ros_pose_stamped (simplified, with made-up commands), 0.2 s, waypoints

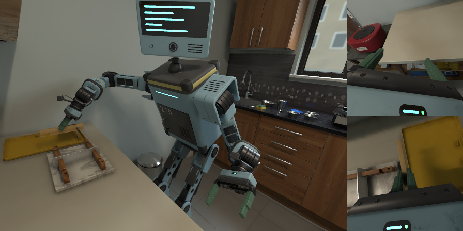R 582 -347 924, 62 -1 -79, -1 -100 0, 11. L 308 471 890, 90 15 -41, -4 -91 -42, 110. Base. Camera 710 636 1300, -66 -69 -31, -73 67 7
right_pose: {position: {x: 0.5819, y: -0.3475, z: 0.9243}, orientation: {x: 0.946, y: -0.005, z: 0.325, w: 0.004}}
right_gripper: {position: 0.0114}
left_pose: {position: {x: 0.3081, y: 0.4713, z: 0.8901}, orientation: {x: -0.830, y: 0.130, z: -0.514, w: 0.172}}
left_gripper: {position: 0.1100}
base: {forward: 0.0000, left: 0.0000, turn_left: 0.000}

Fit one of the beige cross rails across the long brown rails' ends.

right_pose: {position: {x: 0.5727, y: -0.2959, z: 0.9223}, orientation: {x: 0.946, y: -0.009, z: 0.325, w: 0.005}}
right_gripper: {position: 0.0000}
left_pose: {position: {x: 0.3081, y: 0.4713, z: 0.8902}, orientation: {x: -0.830, y: 0.130, z: -0.514, w: 0.172}}
base: {forward: -0.0002, left: 0.0000, turn_left: 0.000}
